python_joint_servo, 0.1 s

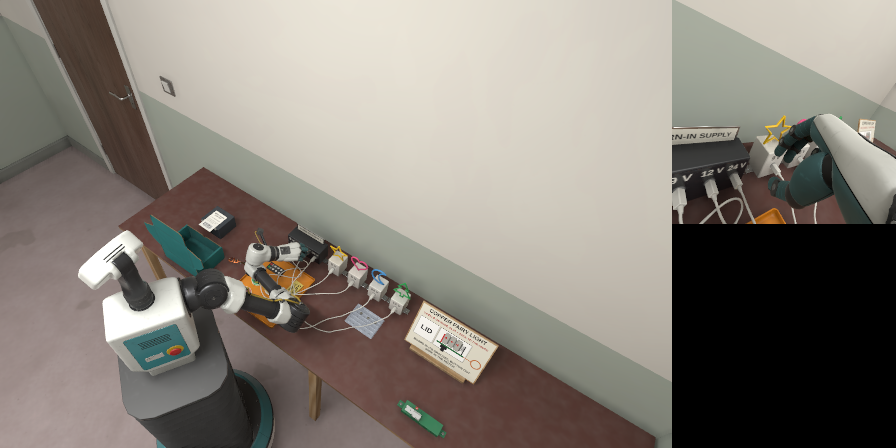R joints -22 45 113 -23 -105 120, 271 -569 165, 15 -51 -85, -27 -85 46, 26, tips 15 26 125, 24 67 126, 6 67 125, -10 41 66, -21 39 60. Torso joints 412. Base. Camera -749 -214 1617, 58 -30 -76, -41 -91 4
arm.servo_j([-0.386, 0.789, 1.973, -0.395, -1.828, 2.091])
arm.gripper.move(0.026)
arm.move_thumb(0.015, 0.026, 0.125)
arm.move_index(0.024, 0.067, 0.126)
arm.move_middle(0.006, 0.067, 0.125)
arm.move_ring(-0.010, 0.041, 0.066)
arm.move_little(-0.021, 0.039, 0.060)
torso.move(0.412)
base.move(0.000, 0.000, 0.000)

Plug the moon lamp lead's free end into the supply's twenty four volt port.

arm.servo_j([-0.417, 0.780, 1.993, -0.467, -1.812, 2.063])
arm.move_thumb(0.015, 0.027, 0.124)
arm.move_index(0.024, 0.068, 0.126)
